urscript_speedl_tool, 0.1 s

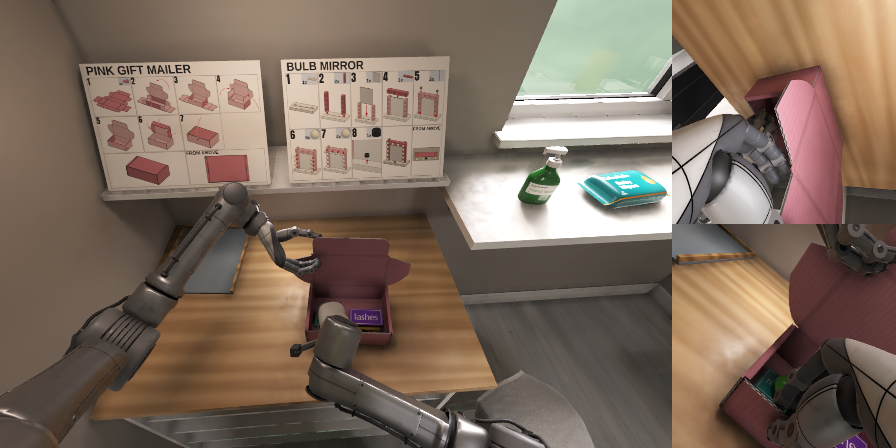R -21 751 346, 0 100 0, -10 0 99, 1, tips 17 41 134, 25 59 136, 7 58 135, -11 55 131. L -52 579 487, 99 14 10, 5 -80 60, 50, tips 13 -18 134, 25 -84 135, 7 -84 135, -11 -85 131. Base. Head 2 45. Camera 1573, 0 71 71, 100 0 0

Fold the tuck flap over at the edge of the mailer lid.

speedl(in_tool([0.000, 0.000, 0.000, 0.00, 0.00, 0.00]), a=5) # right
rq_move(254) # right
set_thumb([0.011, 0.034, -0.006]) # right
set_index([-0.006, -0.017, -0.008]) # right
set_middle([0.000, 0.000, 0.000]) # right
set_ring([0.000, 0.000, 0.000]) # right
speedl(in_tool([0.000, 0.000, 0.000, 0.00, 0.00, 0.00]), a=5) # left
rq_move(133) # left
set_thumb([0.000, 0.000, 0.000]) # left
set_index([0.000, 0.000, 0.000]) # left
set_middle([0.000, 0.000, 0.000]) # left
set_ring([0.000, 0.000, 0.000]) # left
set_base([0.000, 0.000, 0.00])
set_head([0.00, 0.00])
